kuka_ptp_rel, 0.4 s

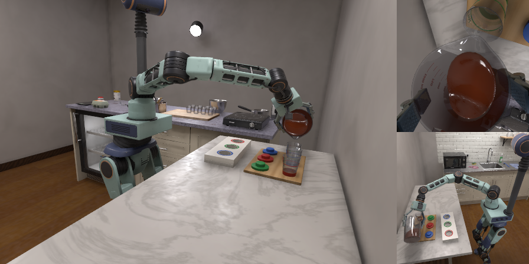R joints -145 -74 -103 71 -32 46 80, 723 195 161, 28 72 -64, -81 -19 -56, 114. Torso joints 420. Base. Camera 761 -850 351, -43 87 -25, 89 45 4

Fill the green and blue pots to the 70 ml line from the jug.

PTP_REL {A1 0.65, A2 -0.49, A3 0.29, A4 0.46, A5 0.32, A6 -0.61, A7 -0.14}
GRIP(90.1)
